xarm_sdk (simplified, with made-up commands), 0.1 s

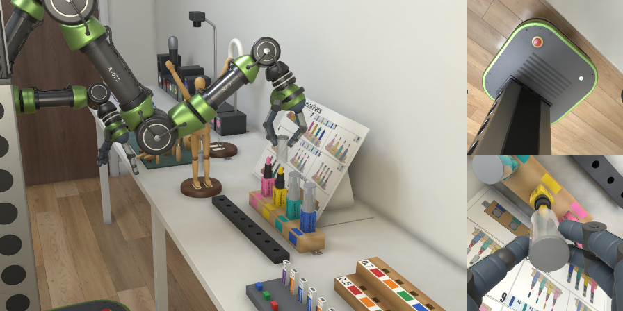R 584 -327 228, -5 4 -100, -74 67 6, 22, tips 0 -19 145, 12 19 146, -12 20 146. L 236 160 32, 0 0 -100, 57 -82 0, 126, tips 0 75 145, 12 -74 147, -12 -74 147. Base. Camera -85 -1582 697, 36 87 -34, 92 -38 1
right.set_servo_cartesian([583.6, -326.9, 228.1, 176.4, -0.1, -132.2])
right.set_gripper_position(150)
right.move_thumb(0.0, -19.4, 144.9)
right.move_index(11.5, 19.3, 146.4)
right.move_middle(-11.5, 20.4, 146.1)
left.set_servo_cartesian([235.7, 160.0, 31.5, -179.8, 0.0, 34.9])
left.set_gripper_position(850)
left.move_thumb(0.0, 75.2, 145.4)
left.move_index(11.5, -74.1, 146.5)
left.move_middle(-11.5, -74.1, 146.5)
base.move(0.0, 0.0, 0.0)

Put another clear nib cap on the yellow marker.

right.set_servo_cartesian([581.1, -327.8, 223.3, 176.4, -0.1, -132.2])
right.set_gripper_position(51)
right.move_thumb(0.0, -12.4, 142.9)
right.move_index(11.5, 12.7, 144.6)
right.move_middle(-11.5, 14.8, 144.4)
left.set_servo_cartesian([236.1, 160.0, 31.4, -179.8, 0.0, 34.9])
base.move(0.0, -0.2, 0.0)
